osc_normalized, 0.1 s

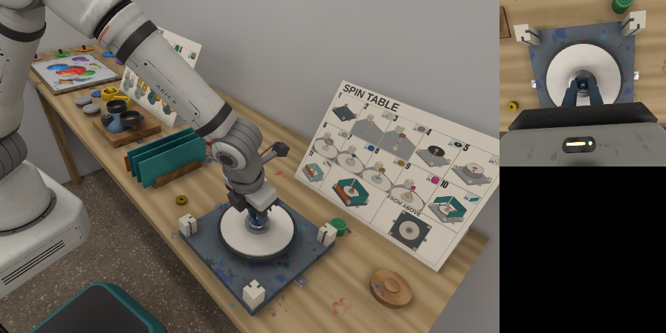R 354 -472 936, 28 -6 -96, -22 -98 0, 21. Base. Camera -61 -725 1443, 66 44 -61, 58 -81 4

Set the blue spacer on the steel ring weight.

[0.000, 0.000, 0.000, 0.000, 0.000, 0.000, 1.00, 0.000, 0.000, 0.000]
